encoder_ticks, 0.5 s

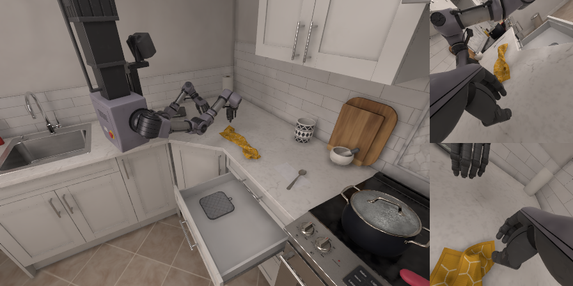R joints 62 -7 56 24 -92 -43, 707 -120 382, 0 0 -100, 57 82 0, 25, tips 15 27 124, 22 67 125, 5 67 125, -13 67 121, -32 68 110. L joints 51 -5 79 47 -111 -63, 619 83 392, 11 -18 -98, 1 98 -18, 27, tips 15 -26 125, 22 -67 125, 5 -68 125, -13 -68 122, -33 -69 109. Torso joints 501. Base. Camera -322 -1050 1052, 58 62 -53, 72 -69 -3
2752,1972,2685,2323,998,1556,25,15,27,124,22,67,125,5,67,125,-13,67,121,-32,68,110,2630,1986,2946,2585,786,1331,27,15,-26,125,22,-67,125,5,-68,125,-13,-68,122,-33,-69,109,501,0,0,2048

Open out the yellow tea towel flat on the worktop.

2765,1977,2547,2343,1100,1478,27,15,27,124,22,67,125,5,67,125,-13,68,121,-33,68,109,2630,1986,2945,2584,786,1330,27,15,-26,125,22,-67,125,5,-68,125,-13,-68,122,-33,-69,109,501,0,0,2048
